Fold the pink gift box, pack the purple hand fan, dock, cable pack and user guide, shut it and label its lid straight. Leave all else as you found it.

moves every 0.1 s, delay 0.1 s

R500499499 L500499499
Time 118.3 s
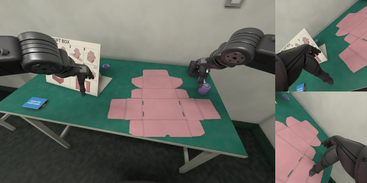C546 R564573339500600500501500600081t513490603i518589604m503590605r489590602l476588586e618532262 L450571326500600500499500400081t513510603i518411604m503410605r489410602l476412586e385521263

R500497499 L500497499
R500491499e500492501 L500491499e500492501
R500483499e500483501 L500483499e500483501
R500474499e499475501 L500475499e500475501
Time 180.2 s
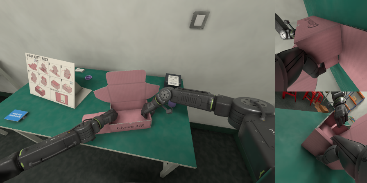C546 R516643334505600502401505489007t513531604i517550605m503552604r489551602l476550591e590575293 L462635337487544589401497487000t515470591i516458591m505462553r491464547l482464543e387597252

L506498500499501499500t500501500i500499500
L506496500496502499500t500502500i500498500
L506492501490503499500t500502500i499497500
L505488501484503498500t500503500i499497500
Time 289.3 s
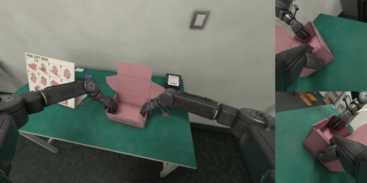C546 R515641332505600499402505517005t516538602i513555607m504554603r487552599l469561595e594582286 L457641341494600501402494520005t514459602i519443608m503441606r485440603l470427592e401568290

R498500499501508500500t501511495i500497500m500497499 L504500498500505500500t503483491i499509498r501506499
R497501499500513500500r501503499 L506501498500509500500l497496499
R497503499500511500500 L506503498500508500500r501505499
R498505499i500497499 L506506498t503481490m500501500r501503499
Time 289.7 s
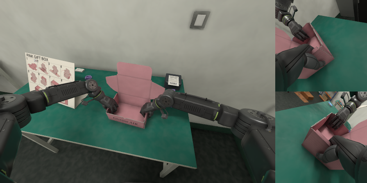C546 R514641332505600499404505527007t516535603i513555608m504554603r488555598l469561595e595582286 L457641342494600502404494527006t515462603i519443608m503442605r485443603l468424591e403568291

R499507500500502500500r500499500 L504508498m500502500r500501499
R499508500 L504509498
R499507500r499498500 Lm500503499r500501499
Lm500505499r500503499
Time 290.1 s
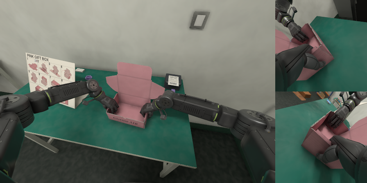C546 R514642332505600499404505529006t516535602i513554607m504554602r487554598l469561595e594583286 L457642342495600502404494528006t515462603i519444608m503443605r485443602l468424591e404569292

Rm500498500r499497501 Lm500506499r501503499
Lr501504499
Rt501509497 Lt501487494i500505499
R499504500r501497499 L503506498r501504499
R499506500500501501500e499501500 L503508498499500499500
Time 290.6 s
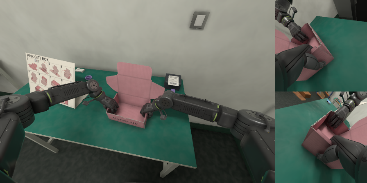C546 R514642332505600499404505529007t515534603i513554607m504553603r486553599l469561595e594583286 L458642342495600502404494528005t515464604i519446607m503446605r485446601l468424591e404570292

R500509499501501502500e500502499 L502510498499500498500
R501510499501500503500 L502511498499500497500
R501512499500500503500 L501513498t501490496r501503499
R501513499500500503500 L501515499499500498500i500504499r501504499
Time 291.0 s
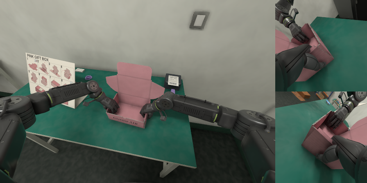C546 R514644333503600501404502529007t515533603i513553607m504553602r487552598l468561595e594584286 L458643342498600502404497529006t514466604i519447607m503447605r486447601l468424591e404571293

R501515499r500501500 L500515499498500498500
R502515499499501502500r501502499 L499515499498500498500r501504499
Li499504499
R502514499r501502500 Lt501491497r501504498
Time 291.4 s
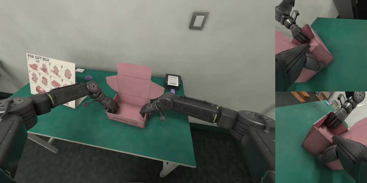C546 R514644334502600501404501529008t515533604i513553607m504553602r488554597l468561595e594584287 L458644343500600502404499529006t514468604i519449607m503448605r486449600l467424591e404572293

Rr500500501
Rt501509497
Lm500503499
Li500504499m500505499r501504498
R502513499 Lm500507498
R502510499 Lr501504498
R502506499498501500500 Li499504499r501504498
R501503499498501499500 L498514499r501504498
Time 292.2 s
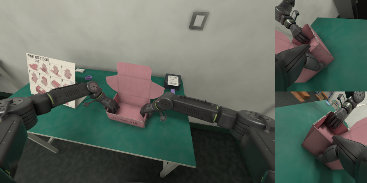C546 R514644334502600501404502529008t515533604i513553607m504553602r487554598l468561595e594584287 L458644343500600502404499529005t515468605i519450606m503451604r487451599l467424591e404572293

R501501500
R501501500499500500500
hold
R500502500
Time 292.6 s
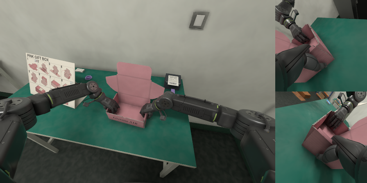C546 R514643333504600500404504528007t515534603i513554607m504553603r487554599l468561595e594583287 L458644343500600502404499529005t515469605i518451606m503451604r487451599l467424591e403572292

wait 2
Rt499502500i504499499m500492500r502493501
Rt501512496i504488497m500486493r502490498
Ri503487496m500487492r503489497
Ri502484494m500489492r502487493
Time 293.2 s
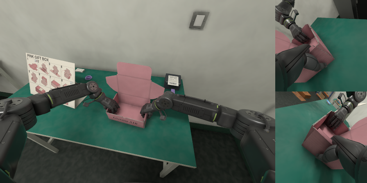C546 R514643333504600500404504528004t515533604i516550606m503550602r489550599l468561595e594583287 L459644342500600502404499529005t515469605i518451606m503451604r487451599l467424591e404572292

Ri501484494m501491494r502487493
Rm501492495r502487493
Ri498485493m501493496r502487492
Rt500515494
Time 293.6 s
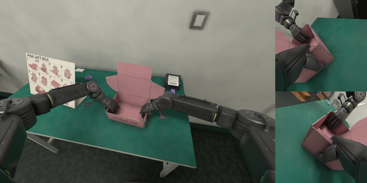C546 R513643333503600500404503528004t516532605i521548606m504549601r491548598l469561595e594584287 L459644342500600503404499529005t515469605i518451606m503451604r486451599l467424591e404572292

hold
hold
R503504499500501501500t500511496i498491496m500495497r501493496 L498511499
R503507499 L498509499
R503510499500501502500 L498508499
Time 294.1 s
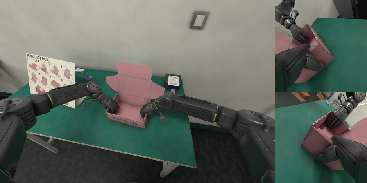C546 R513644333502600500404502529004t516531605i520548605m503548601r490547598l469561595e594584286 L459644342500600502404499529005t515469605i518451606m503451604r486451599l467424591e404572292

R503513499500501502500i498491497
R504513499
Rt500509497i499495498r500495498
hold
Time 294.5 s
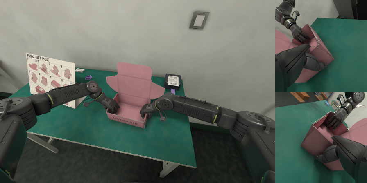C546 R513644333501600502404500529005t516530605i520547605m503547600r490547597l468561595e594584286 L459644343500600502404499529005t514469605i518451606m503451604r486451599l467424591e404572293

hold
R504510499t497505499i497499500m500508505r499508505l507509498 L498509499t498496498i499506498m501500500r503495503l510506500
R504509499t497507498i497498500m500507505l508504497 Lt499494498i499507498l510511500
Rr500506504l507497497 Ll508516500
R503509499l503488498 Lm500501500l503517500
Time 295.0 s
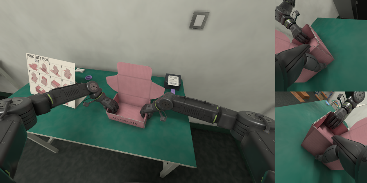C546 R513644333502600501404501529008t515530605i518549606m503554605r489554602l476563593e594584286 L459644342500600502404499529006t514469605i518451606m504450605r489447601l476435592e404572292

Rr500499500l501485499 Ll501517500
R503509499499500502500 L498510499l501516500
R503511499 L498511499
R503512499 L498513499
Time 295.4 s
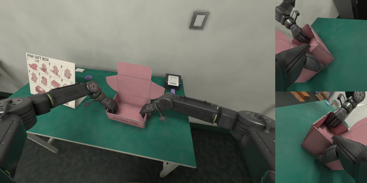C546 R513644333501600501404501528008t515530605i517549606m503554605r489553602l476549592e594584286 L459644342500600502404499529006t514469605i518451606m503450605r489446602l475452593e404572292

hold
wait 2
R503508499 L497511500t500496499i500503499l501502499
R503504499 L497509500t500499500i500499500l500499500
Lt500501500m500499500r500499500
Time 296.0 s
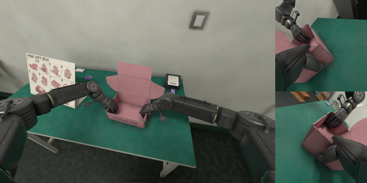C546 R513644333502600501404501528008t514531605i517549606m503554605r489553602l476548592e594584286 L459644343500600502404500529006t514470605i518451606m503450605r489446602l475452593e404572293

R503504500 Lt500502500i500498500m500498500r500498500l500498500
Lt500503500i500498500m500497500r500497500l500498500
Lt500503500i500498500m500497500r500496500l500498500
Lt499508500i499491499m500491500r500491500l502489499
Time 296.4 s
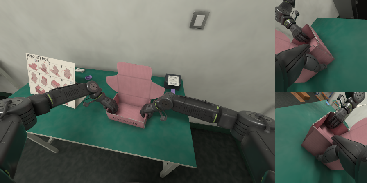C546 R513644333501600501404501528008t514531605i517549606m503554605r489553602l476549592e594584286 L459644342500600502404499529012t514473605i518448607m503447605r489443602l475449593e404572292

Lt499512500i499485498m500487500r500486500l503483498
Lt499515500i499480497m500485500r500485500l504478497
Li499483497m500489500r500490500l502488499
Li500495500m500493500r500497500l500496500
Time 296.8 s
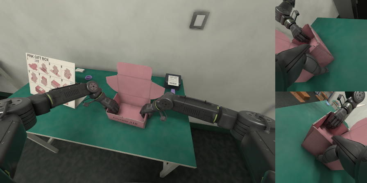C546 R513644333501600501404501528008t514531605i517549606m503554605r489553602l476549592e594584286 L459644342500600502404499529044t513486605i517429604m503432605r489428602l477429591e404572292

Lt500503499i501503501m500496500r500502500
Li501506502r500504500
Lr500504500
L498508499i500503500m500502500
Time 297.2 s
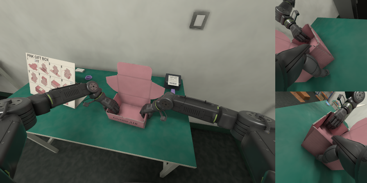C546 R513644333501600501404501528008t514531605i517549606m503554605r489553602l476549592e594584286 L459644342500600502404499529047t513489604i518431605m503428605r489431602l476430592e404572292

L498505499m500504500
L498502499i500502500m500504500
L498499499i500502500e501497502
L499497499
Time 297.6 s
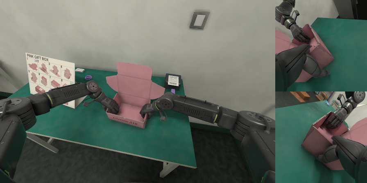C546 R514644332501600501404501528008t514531605i517549606m503554605r489553602l476549592e595584285 L459643342500600502404499529045t513489604i518432605m503431605r489432602l476430592e404571292

R503504499 L499494499
L500494499i500502500
L500495499
hold
